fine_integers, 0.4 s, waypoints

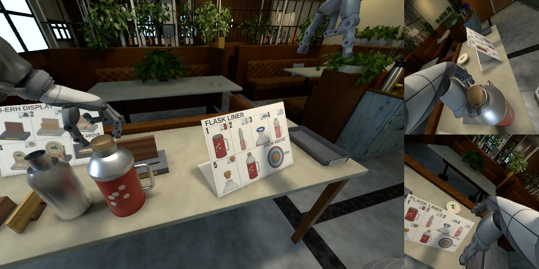R 500 -443 489, 0 0 -100, 100 0 0, 104, tips 9 -10 133, 26 112 135, 7 113 135, -10 44 71. L 535 156 290, 0 0 -100, -43 90 0, 57, tips 13 -15 134, 26 -89 136, 7 -88 135, -11 -43 71. Base. Camera 141 -23 520, 81 -21 -55, -25 -97 0
49975,-44348,48908,-22179,-22208,12,10370,875,-1007,13303,2582,11217,13495,652,11267,13535,-1036,4379,7133,53498,15621,28996,-6891,30640,44,5731,1274,-1504,13412,2560,-8914,13556,664,-8795,13534,-1054,-4346,7086,0,0,0

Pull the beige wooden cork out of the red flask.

49959,-44349,48912,-22180,-22208,25,10370,877,-993,13308,2589,11223,13493,655,11266,13535,-1034,4380,7122,53438,15590,28193,-6879,30635,26,5810,1229,-1426,13405,2560,-8814,13556,651,-8721,13530,-1055,-4414,7132,-3,-3,-3
